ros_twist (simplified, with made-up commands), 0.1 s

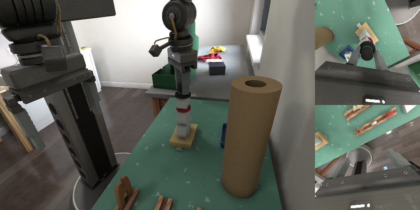R 416 -258 252, 0 0 -100, 0 -100 0, 110. L 477 76 198, 0 0 -100, -79 62 0, 41. Base. Camera 727 -376 422, -55 69 -48, 81 57 -10

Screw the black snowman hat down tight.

right_twist: {linear: {x: 0.000, y: 0.000, z: 0.000}, angular: {x: 0.00, y: 0.00, z: 0.00}}
right_gripper: {position: 0.110}
left_twist: {linear: {x: 0.002, y: 0.000, z: -0.004}, angular: {x: -0.02, y: 0.01, z: 2.07}}
left_gripper: {position: 0.041}
cmd_vel: {linear: {x: 0.000, y: 0.000}, angular: {z: 0.00}}
